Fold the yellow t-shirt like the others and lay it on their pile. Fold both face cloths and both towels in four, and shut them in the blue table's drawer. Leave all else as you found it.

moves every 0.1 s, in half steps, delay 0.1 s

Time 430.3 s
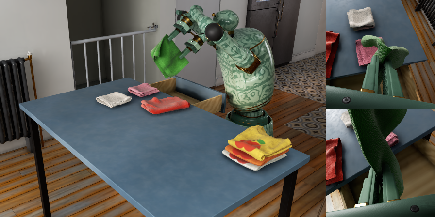C523 R521641770427563473467502594008e530595850 L503614764430567474467503595008e560590710

R547526492514490477500 L532544472514490477500
R547526490514490477500 L532546472514488477500
R547526492513488479500 L534546473514488477500
R545526491513488479500 L534544473514488477500
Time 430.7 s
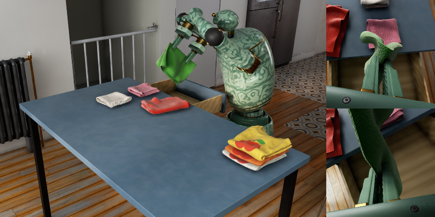C523 R532647768443578475459499591008e529599844 L510626758446581477459499591008e560597702

R545524489514488477500e492526472 L536546474514488477500
R547522490514488477500 L536546474513488479500
R545522491513490479500 L536546474513488479500
R544522493513490479500 L538544474514488477500
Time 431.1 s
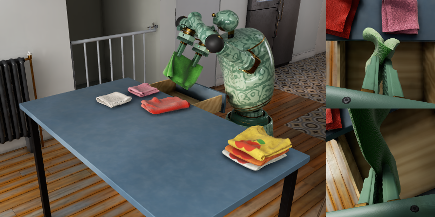C523 R542653766459589479451498587008e527603839 L518636752462591482452497587008e560605694

R543522491514488477500 L540546475514488477500
R543520491514488477500 L537546476514488477500
R541520490513488479500 L539546477514488477500
R541520490513488479500 L541546477512490476500
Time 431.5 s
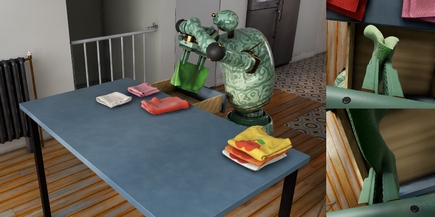C523 R551657764475596486444498583008e527608833 L526646747479597489444497583008e562614687

R541518490514488477500 L541546477511490478500
R538516491513490479500 L538544479513488479500
R532514493510490482500 L533536483512490483500
R523510495508492488500 L525524487508494488500
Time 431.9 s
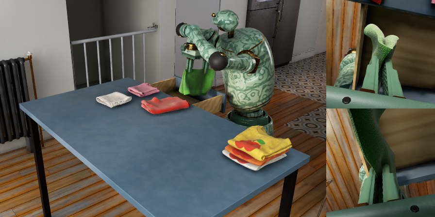C523 R559661762492599494438499578008e527612827 L534656742495600498438499578008e565624680

R513504498 L514512494502496492500
R506500500501498498500
hold
hold
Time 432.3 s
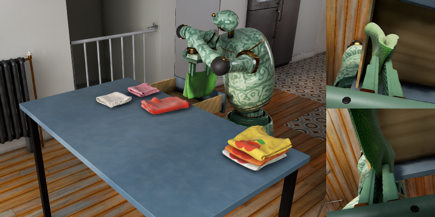C523 R562663762496600497436500577008e528613826 L537658741500600500436500577008e566625679

hold
L500498500500498500500
hold
hold
